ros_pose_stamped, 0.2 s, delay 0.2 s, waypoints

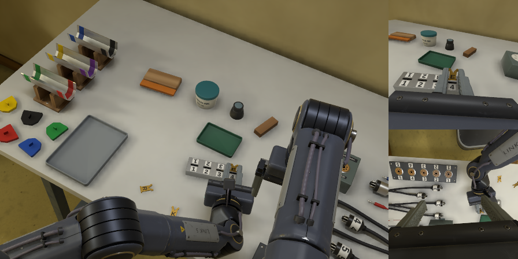R 430 -314 271, 0 0 -100, 0 100 0, 110. L 596 -187 58, 96 15 -25, 16 -99 1, 18. Camera -21 -249 989, 59 17 -79, 35 -94 6
right_pose: {position: {x: 0.4297, y: -0.3140, z: 0.2706}, orientation: {x: 0.000, y: -1.000, z: -0.001, w: 0.001}}
right_gripper: {position: 0.1100}
left_pose: {position: {x: 0.5964, y: -0.1870, z: 0.0580}, orientation: {x: -0.789, y: -0.064, z: -0.610, w: 0.045}}
left_gripper: {position: 0.0183}

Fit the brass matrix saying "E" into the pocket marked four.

right_pose: {position: {x: 0.4302, y: -0.3144, z: 0.2706}, orientation: {x: 0.000, y: -1.000, z: 0.000, w: 0.001}}
left_pose: {position: {x: 0.5973, y: -0.1879, z: 0.0501}, orientation: {x: -0.789, y: -0.064, z: -0.609, w: 0.045}}
left_gripper: {position: 0.0134}
